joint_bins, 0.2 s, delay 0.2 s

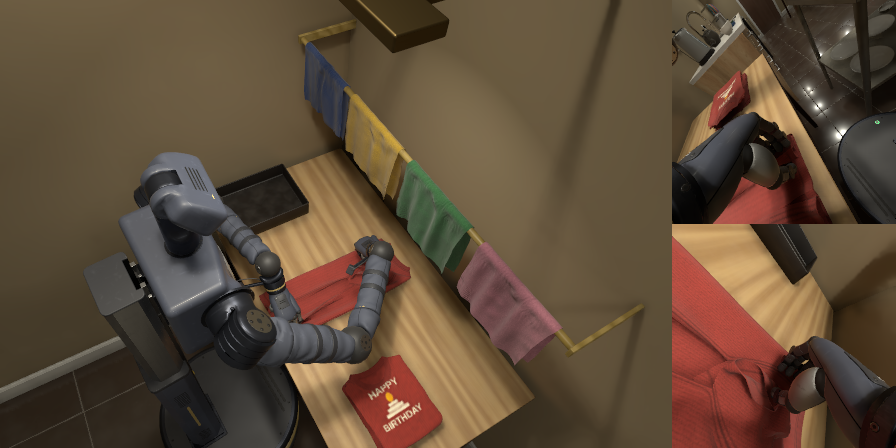R joints 47 16 -58 68 64 -56 -55, 591 -9 829, 22 -6 -97, 8 100 -4, 26, tips 15 26 124, 21 67 125, 4 67 125, -12 68 122, -28 69 109. L joints 27 26 -79 121 39 -62 -12, 232 -60 828, 0 -1 -100, 8 100 -1, 26, tips 15 -27 124, 21 -67 126, 4 -68 125, -13 -67 122, -28 -70 109. Torso joints 761. Base. Camera -44 -658 2248, 36 47 -81, 83 -56 4

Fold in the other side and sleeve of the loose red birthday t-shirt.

127 125 128 127 128 130 128 69 128 128 128 128 128 128 128 128 128 128 128 128 128 128 128 130 131 128 131 130 124 128 69 128 128 128 128 128 128 128 128 128 128 128 128 128 128 128 128 128 128 128
